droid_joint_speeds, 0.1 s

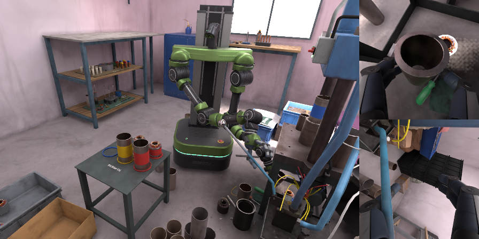R joints -44 50 68 -28 -94 8, 722 246 527, 91 25 -33, 19 44 87, 79, tips 0 -48 145, 12 47 147, -12 48 147. L joints 34 -10 99 -5 -47 132, 375 519 136, -15 57 -81, 98 -2 -19, 62, tips 0 40 145, 12 -39 147, -12 -39 146. Torso joints 10. Base. Camera 1541 -83 1119, -89 -7 -45, -10 99 4

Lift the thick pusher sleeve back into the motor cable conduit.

[0.00, 0.00, 0.00, 0.00, 0.00, 0.00, 0.49, 0.000, 0.000, 0.000, 0.000, 0.000, 0.000, 0.000, 0.000, 0.000, -0.34, -0.09, 0.54, 0.59, -0.65, -0.09, 0.63, 0.000, 0.000, 0.000, 0.000, 0.000, 0.000, 0.000, 0.000, 0.000, 0.000, 0.000, 0.000, 0.00]
